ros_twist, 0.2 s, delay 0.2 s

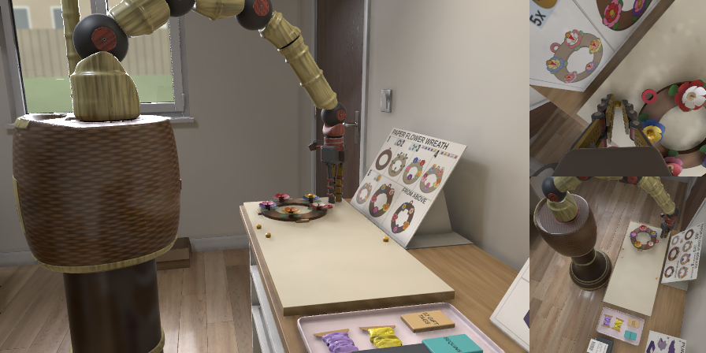R 733 39 43, 1 0 -100, -87 -50 -1, 15. Base. Camera -34 -1180 445, 38 90 -22, 92 -39 -2

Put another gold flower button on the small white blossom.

twist: {linear: {x: 0.000, y: 0.000, z: 0.000}, angular: {x: 0.00, y: 0.00, z: 0.00}}
gripper: {position: 0.010}
cmd_vel: {linear: {x: 0.000, y: 0.000}, angular: {z: 0.00}}
